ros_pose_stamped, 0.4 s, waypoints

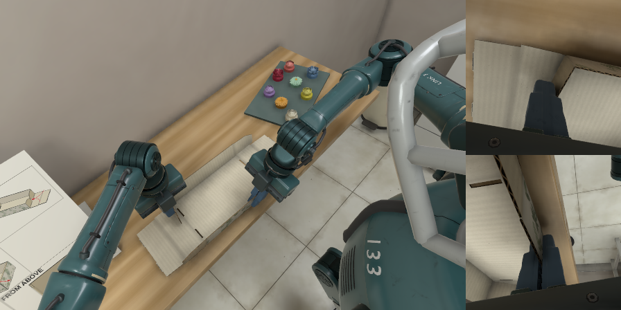R 375 -4 848, 19 41 -89, -98 6 -18, 1. L 497 159 869, 1 1 -100, -7 -100 -1, 0. Base. Camera 142 222 1477, 47 -37 -80, -70 -70 -9
right_pose: {position: {x: 0.3746, y: -0.0040, z: 0.8481}, orientation: {x: -0.680, y: 0.695, z: 0.084, w: 0.217}}
right_gripper: {position: 0.0014}
left_pose: {position: {x: 0.4966, y: 0.1585, z: 0.8695}, orientation: {x: -0.999, y: 0.033, z: -0.005, w: 0.005}}
left_gripper: {position: 0.0000}
base: {forward: 0.0000, left: 0.0000, turn_left: 0.000}

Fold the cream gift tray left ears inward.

right_pose: {position: {x: 0.3748, y: -0.0042, z: 0.8490}, orientation: {x: -0.680, y: 0.694, z: 0.082, w: 0.220}}
right_gripper: {position: 0.0003}
left_pose: {position: {x: 0.4588, y: 0.1838, z: 0.8940}, orientation: {x: -0.999, y: 0.033, z: -0.003, w: 0.003}}
